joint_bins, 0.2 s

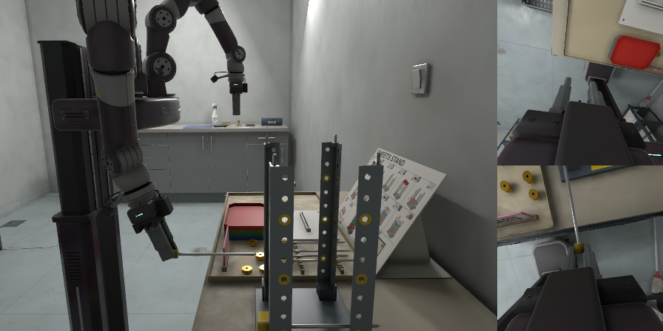R joints 71 47 55 99 -38 -35 -38, 206 -377 120, 37 0 -93, 0 -100 0, 16. L joints 28 6 28 114 0 32 -27, 330 331 387, 0 0 -100, 1 -100 0, 34. Torso joints 928. Base. Camera 386 -1042 444, -1 98 -20, 100 0 -1

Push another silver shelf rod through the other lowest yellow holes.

124 136 123 120 126 131 135 1 128 128 128 128 128 128 128 93 128 128 128 128
